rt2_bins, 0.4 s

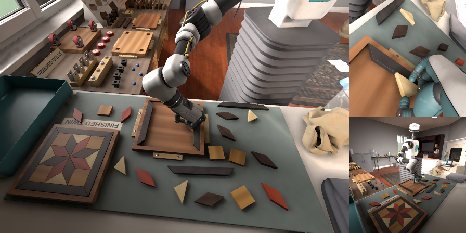R 388 -508 32, 1 -1 -100, 19 98 0, 18, tips 17 24 107, 17 69 108, 7 45 63, -10 42 56, -22 41 51. Base. Camera 762 -599 538, -63 6 -77, 8 100 1

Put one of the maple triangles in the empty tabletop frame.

0 129 131 127 128 128 128 247 128 128 128 128 128 128 128 128 128 128 128 128 128 128 128 128 128 128
